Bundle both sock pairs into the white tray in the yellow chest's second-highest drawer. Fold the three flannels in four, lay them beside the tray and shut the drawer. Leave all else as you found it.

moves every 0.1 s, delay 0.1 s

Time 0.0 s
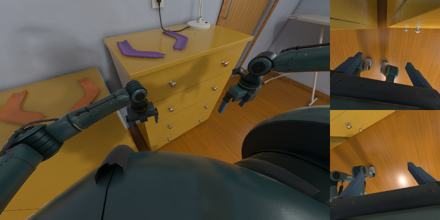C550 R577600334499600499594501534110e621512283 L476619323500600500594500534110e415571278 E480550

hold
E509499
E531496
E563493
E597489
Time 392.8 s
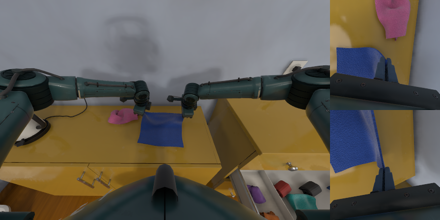C543 R526614358499593537499463593003e588535306 L469614362486593534524470592004e416538306 E500543

R497506480506500500500 L498506485502502500500e493496497
R497508480506500500500 L498508485503502500500e493499497
R498509481505500500500 L498510484503502501500
R497510481506500499500 L498510484503502501500
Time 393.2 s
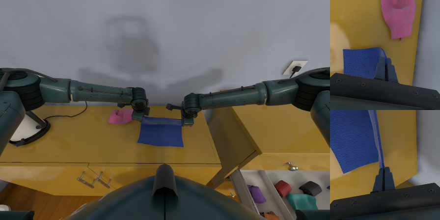C543 R525616349499589545499455589003e591536305 L468617355487591538527466590004e412537304 E500543

R497510481506500499500 L498510484503502501500
R497510482506500500500 L498510485503502501500
R498511483506500500500e499508501 L498511485502503501500e492510497
R498512484506500500500 L499512487502503501500
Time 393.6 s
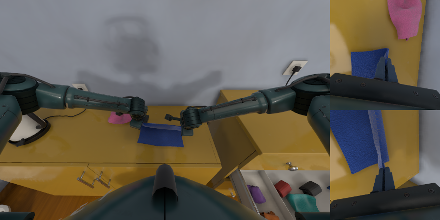C543 R524620342500586552499448586003e591539305 L467621349487590542530463588004e410539303 E500543

R497513484505500500500 L498513488502502501500e492521495
R498514486505500500500 L498514489502502501500e492525494
R498514487505500500500 L498515490502503501500e492525493
R498515486505500500500 L499515490503503501500e493523493
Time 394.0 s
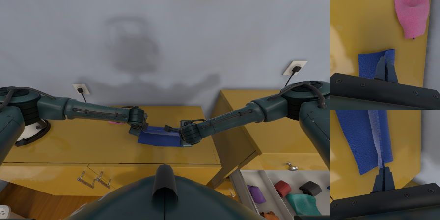C543 R523626336500581558499442581003e590544306 L466627344487589544533462586004e407547301 E500543

R498513487504500500500 L499513491503503501500e494521493
R499509492503500500500 L499508494e497514495
hold
R500500500 L500500500
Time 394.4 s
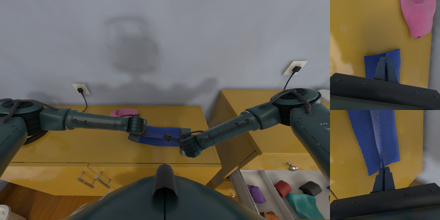C543 R523631331499578562499438578003e588550306 L466631341488587547536459584004e404555298 E500543

R500500500
L500501500
R500503497 L500503498
R500506494501500500500 L499506495501500500500e498510496
R500508492 L498508493e496514494
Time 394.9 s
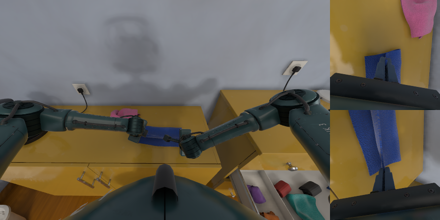C543 R523632330499578562500438578003e588550306 L466632341488587547536459584004e404556298 E500543

R500508492502500499500 L498508493502501501500e496513494
R500509491 L499508494e498512495
R500507492501500500500 L499507495e497510495
R500505495 L499504497501500500500
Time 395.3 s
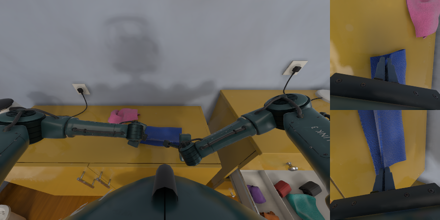C543 R522635326500577564499436577003e586555306 L466635338487586549537458583004e403562295 E500543

hold
L499500500
hold
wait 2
R501500500501500500510 L500500500500500500510
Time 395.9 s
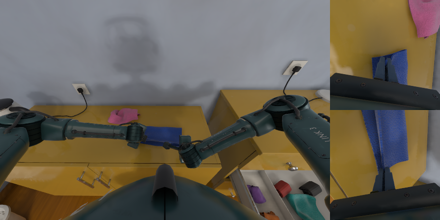C543 R522636326499577564499436577003e586555306 L465636337487586550537458583004e403562295 E500543

R501500500501500500506 L500500500500500500505
hold
hold
hold
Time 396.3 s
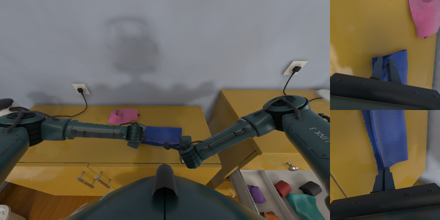C543 R523636326499577564499436577004e586555306 L465636337487586550536458583014e403562295 E500543

L500500500500500500495
hold
hold
R500499499500500500507 L500499499500500500508
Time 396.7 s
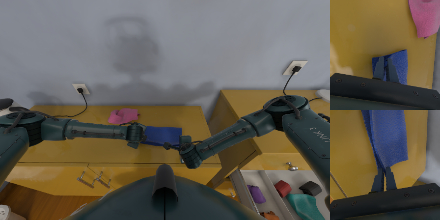C543 R523636326499577564499436577007e586555306 L465636337487586550537458583008e403562295 E500543

Le498504497
R500498497 L499497497
R500497494 L497496495e494505494
R500495491 L497493494e493505493
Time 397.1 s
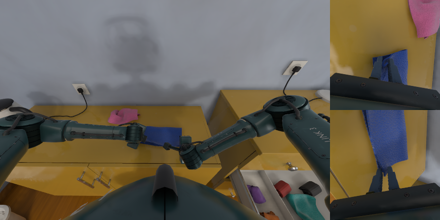C543 R523635325499577564499436577014e586555306 L465635336487586550537458583016e402564294 E500543

R500494490 L497492492e492506492
R501493491 L495491492e491504492
R501491491 L494489493e491502492
R502488493498502501500 L493486494499502500500
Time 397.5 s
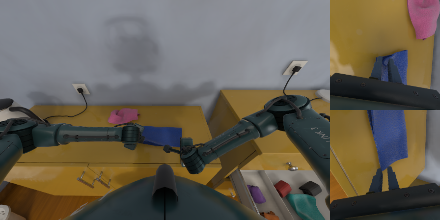C543 R523632321499577564499436577014e587555305 L463631333487586550536458583016e399565291 E500543

R503486495493506503500 L492484495495507500500
R505483497489510505500 L491481496491510500500
R506480498488511506500 L490479497490512500500
R506479499489510506500 L490477498490511500500
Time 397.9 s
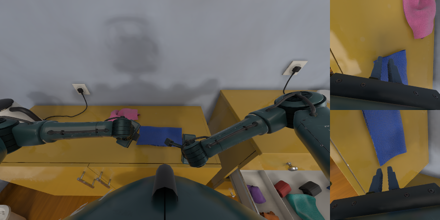C543 R525626319502583555511445583014e590551305 L460624331492590543545465582016e393561288 E500543

R505479500489510506500 L489477498490511500500
R505479500488510506500 L489477498491511500500
R506478500488510506500e515482492 L488477497491511500500e489479493
R505482499491508505500 L491482498492509500500e492484495
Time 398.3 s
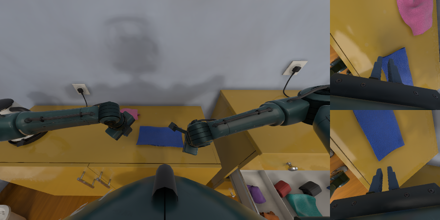C543 R527615319501592538529463588014e599543301 L454613330499596529560477576016e386551283 E500543

L495491499
R500499500499501501500
hold
hold
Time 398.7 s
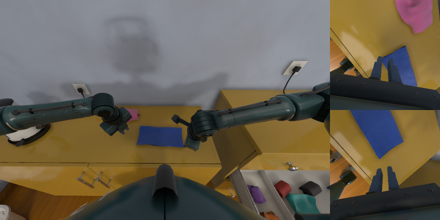C543 R528613319500594535533467588014e600541300 L453610329500597526563480575016e385549283 E500543

R493502504498506502508 L493498503500505502500
R487504508496513503516 L485496506500510503500
R483505509495516504500 L480494508500511503500
R483505509495516505513 L480494508500511503500
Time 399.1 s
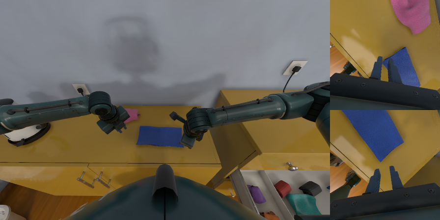C543 R524614321501595531545472585029e598542302 L449609331500597526571482569016e383548281 E500543

R484505509495516505500 L482494507500511503500
R484505510496516505508 L482494508500512503500
R484505510496516504500 L481494508500512503500
R484505509496516504508 L481494508501511503500
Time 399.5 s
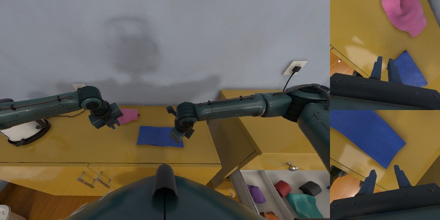C543 R516617325501597523568482571046e589547306 L440607335500597526583486554016e379546275 E500543

R484505509496515505500 L483494508501511503500
R484506509495515505500e486504505 L484495509500511503506
R485506511496515504500e484505505 L486497511500512504500
R486507511496515502500 L488499513500513504511
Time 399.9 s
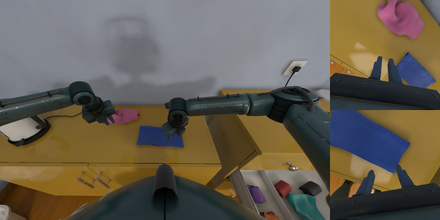C543 R510619329500599517582490557054e584549307 L433605338500597526591489541021e377545273 E500543

R487508510496515501500 L491500514500513503500
R487509511497515501500 L492501515500513503506
R486509511497515502500 L492501516500513504500
R486509511496515502500 L492501516500513504506
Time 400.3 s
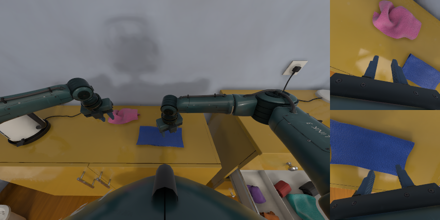C543 R504622333501599511592494538054e577553309 L429605344500597526597494522033e378544274 E500543

R487508511496514501500 L493500516500513504500e504495507
R487509510497514501500 L492500516501513504505
R487508511497515502500e483505501 L492501515500513503500
R487508511497515502500 L492501515500513503506
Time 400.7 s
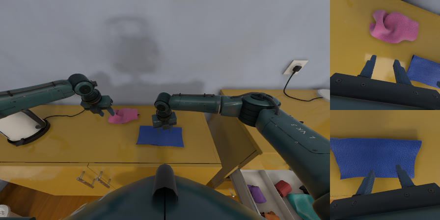C543 R499625338501600505598498517054e568556310 L426604351499596526600500503044e380542277 E500543

R487509511497514501500 L492501515500513504500
R487509510497513501500 L493502514500512504500
R492505506498509501500 L495501509500508502500
L498500503
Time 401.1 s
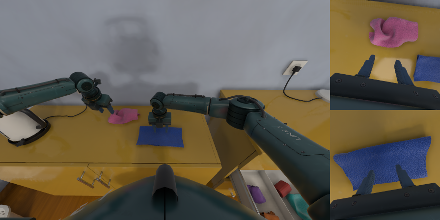C543 R493629342500600500600500497054e560559310 L423606357500597526599504485050e382543279 E500543

hold
hold
R499507502
R499514502
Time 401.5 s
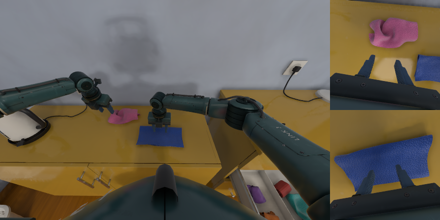C543 R493629342500600500600500496054e559560310 L423605357500597526599504484050e382543280 E500543

R499518501
R499516501
R499510500
hold
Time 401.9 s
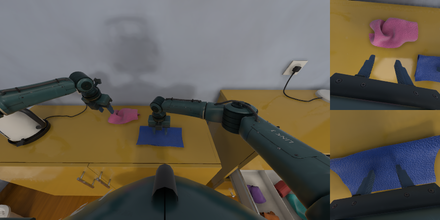C543 R492636343500600500600500496054e557563309 L423605357500597526599504484050e382543280 E500543

R500501500
hold
hold
R500501500
R500503500
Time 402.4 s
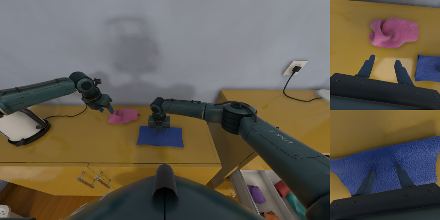C543 R492637343500600500600500496054e557564309 L423605357500597526599504484050e382543280 E500543

R500504500
R500504500
R500504500
R500505500500500500492
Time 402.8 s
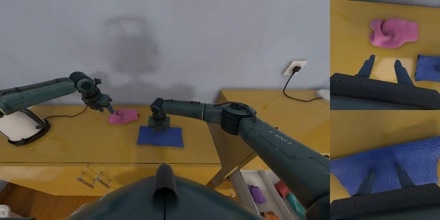C543 R492638343500600500600500496054e557564308 L423605357500597526599504484050e382543280 E500543

R500505500
R501504500
R501504500
R501504500500500500493
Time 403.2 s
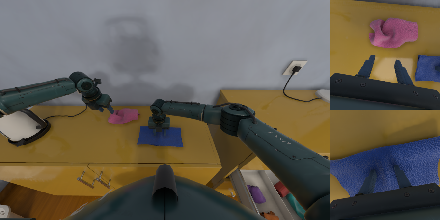C543 R492639343500600500600500496046e556565308 L423605357500597526599504484050e382543280 E500543

hold
hold
hold
R501504500499500500493
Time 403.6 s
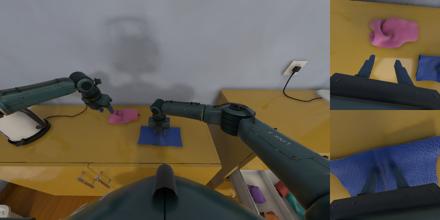C543 R492639343500600501600500496039e556565308 L423605357500597526599504484050e382543280 E500543

hold
R501504499500500500492
hold
R501504500
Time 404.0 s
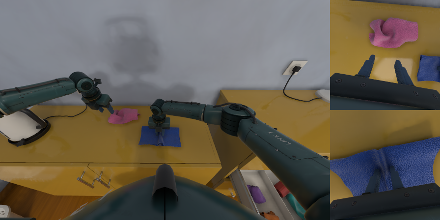C543 R492639343499600501600501496026e556565308 L423605357500597526599504484050e382543280 E500543

hold
R501504500499500500493
hold
R501504500500500500492
hold
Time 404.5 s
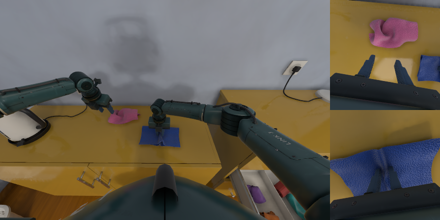C543 R492639343499600500600501496020e556565308 L423605357500597526599504484050e382543280 E500543

R501504500500500500493
hold
R500504500500501499495
R500504500500501499495
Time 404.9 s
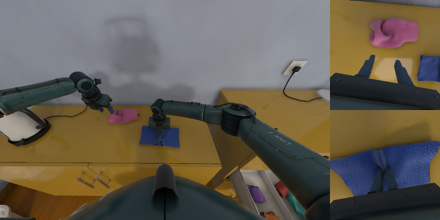C543 R492639343499600500600501496009e556565308 L423605357500597526599504484050e382543280 E500543

hold
hold
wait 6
R501492499
R501481499499500500500
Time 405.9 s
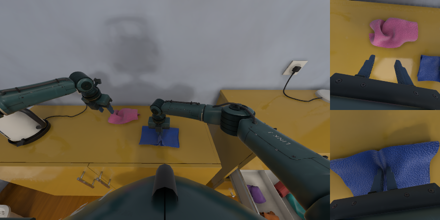C543 R492639343500600500600500496009e556565308 L423605357500597526599505484050e382543280 E500543

R501474500
R500472500
R500472500
R500472499
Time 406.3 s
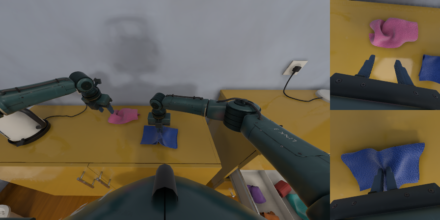C543 R492629343500600500600500496009e559561309 L423605357500597526599504484050e382543280 E500543

R501473499
R502475498e505485503
R504476498e508486502
R505478497500499500500e510488501
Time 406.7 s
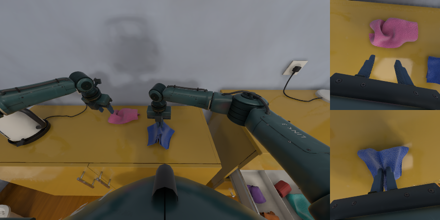C543 R493618342500600500600500496009e561555311 L423605357500597526599504484050e382543280 E500543

R507479496e510489501
R508480495
R511483494
R513486493499499500500
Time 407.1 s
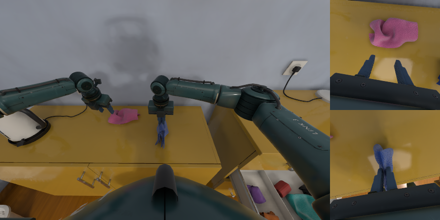C543 R496608340500600500600500497009e567550311 L423606357500597526599504484050e382543280 E500543

R519490491500499500500
R524494488500499499500
R528497486501499498500
R530499484
